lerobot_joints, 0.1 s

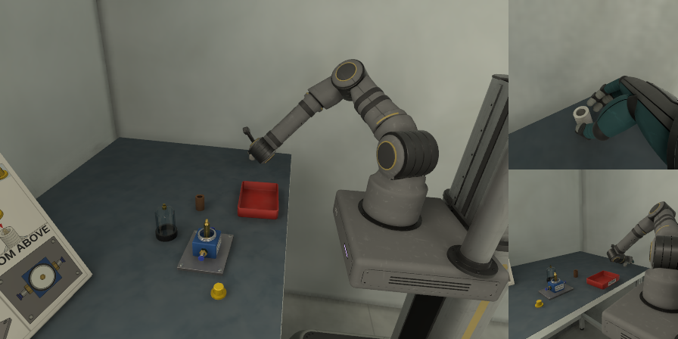R joints 70 60 46 107 53 -80 26, 422 -385 887, 56 -63 -54, -74 -67 0, 32, tips 13 17 105, 18 62 105, 3 63 105. Torso joints 559. Base. Camera 362 699 1371, 5 -89 -46, -100 -8 5
{"j1.pos": 69.7, "j2.pos": 59.5, "j3.pos": 45.6, "j4.pos": 107.4, "j5.pos": 53.0, "j6.pos": -80.3, "j7.pos": 26.3, "grip.pos": 40, "thumb_x.pos": 12.9, "thumb_y.pos": 17.4, "thumb_z.pos": 104.6, "index_x.pos": 17.7, "index_y.pos": 62.1, "index_z.pos": 105.2, "middle_x.pos": 3.1, "middle_y.pos": 62.9, "middle_z.pos": 105.4, "t1.pos": 559.5, "forward.pos": 0.0, "left.pos": 0.0, "turn_left.pos": 0.0}

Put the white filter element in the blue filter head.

{"j1.pos": 68.9, "j2.pos": 61.0, "j3.pos": 44.8, "j4.pos": 105.0, "j5.pos": 52.4, "j6.pos": -79.6, "j7.pos": 25.8, "grip.pos": 26, "thumb_x.pos": 12.9, "thumb_y.pos": 21.5, "thumb_z.pos": 104.7, "index_x.pos": 17.7, "index_y.pos": 53.9, "index_z.pos": 105.1, "middle_x.pos": 3.0, "middle_y.pos": 57.0, "middle_z.pos": 105.4, "t1.pos": 559.5, "forward.pos": 0.0, "left.pos": 0.0, "turn_left.pos": 0.0}
